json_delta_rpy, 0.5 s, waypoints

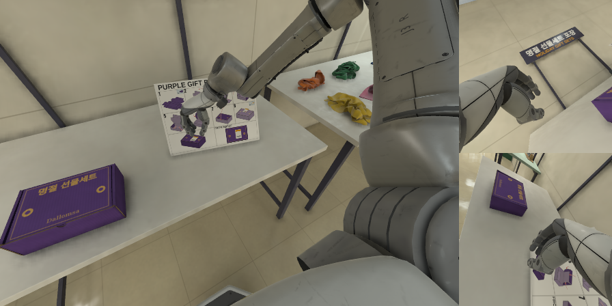R 610 -159 987, 0 0 -100, 56 83 0, 16, tips 16 34 134, 25 66 135, 6 67 135, -11 67 132. L 584 609 993, 80 -31 -51, -48 19 -86, 30, tips 15 -27 134, 25 -74 135, 7 -74 135, -12 -74 132. Base. Head -27 46. Camera 125 -34 1388, 62 -32 -72, -46 -89 0

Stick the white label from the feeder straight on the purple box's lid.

{"right": {"position": {"x": 0.1, "y": -1.0, "z": 0.0}, "rotation": {"roll": 0.1, "pitch": 0.0, "yaw": 0.0}, "thumb": {"thumb_x": 0.2, "thumb_y": 0.0, "thumb_z": 0.0}, "index": {"index_x": 0.0, "index_y": 0.1, "index_z": 0.0}, "ring": {"ring_x": 0.0, "ring_y": 0.4, "ring_z": 0.0}}, "left": {"position": {"x": 0.3, "y": -0.8, "z": 0.3}, "rotation": {"roll": 0.1, "pitch": 0.0, "yaw": 0.0}, "thumb": {"thumb_x": -0.2, "thumb_y": 0.2, "thumb_z": 0.0}, "index": {"index_x": 0.2, "index_y": 0.7, "index_z": 0.1}, "middle": {"middle_x": 0.0, "middle_y": -0.1, "middle_z": 0.0}}, "base": {"forward": 53.4, "left": -6.7, "turn_left": -15.9}, "head": {"pan": 0.1, "tilt": 0.0}}
